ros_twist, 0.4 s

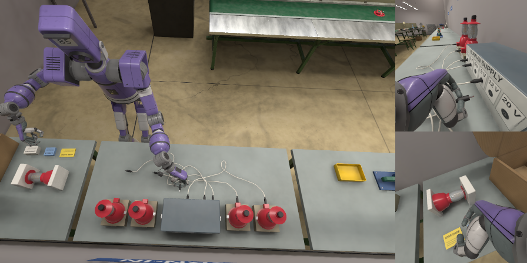R 341 -369 172, -2 70 -72, 74 -47 -48, 11, tips 17 28 106, 17 66 108, 6 43 74, -10 40 66. L 559 443 53, 53 -1 -85, 4 -100 3, 1, tips 17 -34 106, 18 -56 109, 7 -45 63, -10 -43 56. Base. Camera 833 515 1254, -48 1 -88, -3 100 3

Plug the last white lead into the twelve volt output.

right_twist: {linear: {x: 0.000, y: 0.000, z: 0.000}, angular: {x: 0.00, y: 0.00, z: 0.00}}
right_gripper: {position: 0.012}
right_thumb: {thumb_x: 0.000, thumb_y: 0.000, thumb_z: 0.000}
right_index: {index_x: 0.000, index_y: 0.000, index_z: 0.000}
right_middle: {middle_x: 0.000, middle_y: 0.000, middle_z: 0.000}
right_ring: {ring_x: 0.000, ring_y: 0.000, ring_z: 0.000}
left_twist: {linear: {x: 0.026, y: 0.000, z: -0.001}, angular: {x: -0.01, y: 0.04, z: -0.02}}
left_gripper: {position: 0.000}
left_thumb: {thumb_x: 0.000, thumb_y: 0.004, thumb_z: 0.001}
left_index: {index_x: 0.000, index_y: -0.004, index_z: 0.001}
left_middle: {middle_x: 0.000, middle_y: 0.003, middle_z: 0.006}
left_ring: {ring_x: 0.000, ring_y: 0.003, ring_z: 0.003}
cmd_vel: {linear: {x: 0.000, y: 0.000}, angular: {z: 0.000}}
